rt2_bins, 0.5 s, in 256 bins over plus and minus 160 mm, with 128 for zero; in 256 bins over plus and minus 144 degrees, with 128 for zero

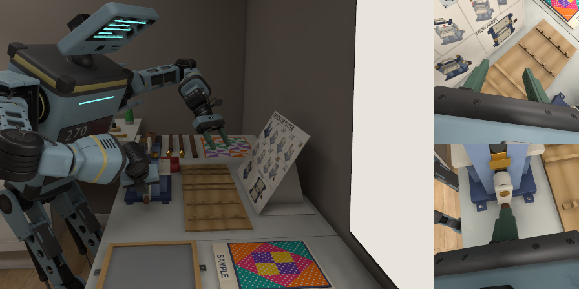R 372 -43 71, -25 64 -72, 86 49 13, 0. L 512 241 169, 64 -30 -71, -44 -90 -1, 60. Base. Camera 1049 -1049 554, -38 89 -26, 92 40 2

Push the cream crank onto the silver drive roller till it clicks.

0 127 135 134 126 133 128 255 128 128 128 128 128 128 115 128 128 128
